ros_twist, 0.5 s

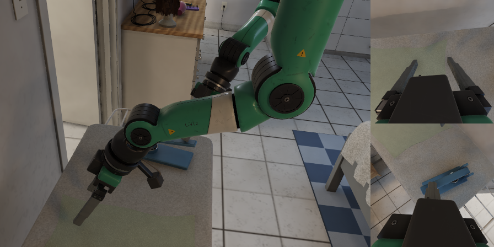R 141 -26 963, 39 43 -81, 75 -67 1, 0. L 330 199 924, 48 0 -88, 0 -100 0, 80. Base. Camera 138 672 1471, 1 -83 -56, -99 -7 9

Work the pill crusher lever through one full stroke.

right_twist: {linear: {x: -0.001, y: 0.000, z: -0.001}, angular: {x: 0.00, y: 0.00, z: 0.00}}
right_gripper: {position: 0.000}
left_twist: {linear: {x: 0.000, y: 0.000, z: 0.000}, angular: {x: 0.00, y: 0.00, z: 0.00}}
left_gripper: {position: 0.080}
cmd_vel: {linear: {x: 0.000, y: 0.000}, angular: {z: 0.000}}
